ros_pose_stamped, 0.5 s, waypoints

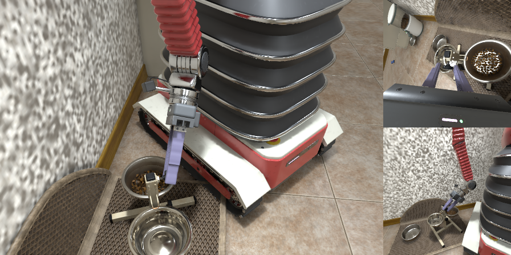R 205 -426 284, 40 -55 -74, -71 32 -63, 44. Camera 587 -665 819, -59 47 -65, 63 78 -1
pose: {position: {x: 0.2051, y: -0.4260, z: 0.2841}, orientation: {x: -0.457, y: 0.812, z: -0.361, w: 0.044}}
gripper: {position: 0.0439}

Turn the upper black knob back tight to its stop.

pose: {position: {x: 0.2010, y: -0.4211, z: 0.2929}, orientation: {x: -0.466, y: 0.815, z: -0.342, w: 0.027}}
gripper: {position: 0.0509}
